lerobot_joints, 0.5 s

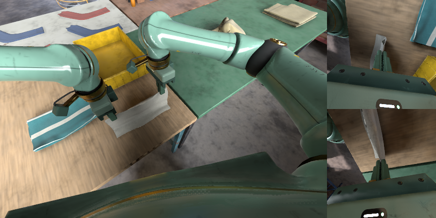R joints 83 21 -76 100 126 -128 11, 456 -66 903, -8 -2 -100, 93 37 -8, 3. L joints 109 36 -108 123 120 -89 42, 381 121 901, -8 -3 -100, 93 36 -9, 3. Torso joints 271. Base. Camera 159 -13 1288, 48 -10 -87, -20 -98 0
{"right_j1.pos": 83.3, "right_j2.pos": 21.5, "right_j3.pos": -76.0, "right_j4.pos": 100.2, "right_j5.pos": 125.7, "right_j6.pos": -128.5, "right_j7.pos": 10.6, "right_grip.pos": 2, "left_j1.pos": 108.9, "left_j2.pos": 36.1, "left_j3.pos": -107.8, "left_j4.pos": 123.4, "left_j5.pos": 119.9, "left_j6.pos": -88.6, "left_j7.pos": 42.3, "left_grip.pos": 2, "t1.pos": 271.3, "forward.pos": 0.0, "left.pos": 0.0, "turn_left.pos": 0.0}

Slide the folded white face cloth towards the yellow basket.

{"right_j1.pos": 80.5, "right_j2.pos": 15.8, "right_j3.pos": -75.6, "right_j4.pos": 86.9, "right_j5.pos": 124.4, "right_j6.pos": -130.0, "right_j7.pos": 3.9, "right_grip.pos": 5, "left_j1.pos": 103.4, "left_j2.pos": 37.0, "left_j3.pos": -107.5, "left_j4.pos": 114.8, "left_j5.pos": 121.0, "left_j6.pos": -87.9, "left_j7.pos": 32.4, "left_grip.pos": 5, "t1.pos": 271.6, "forward.pos": 0.1, "left.pos": 0.0, "turn_left.pos": 0.0}
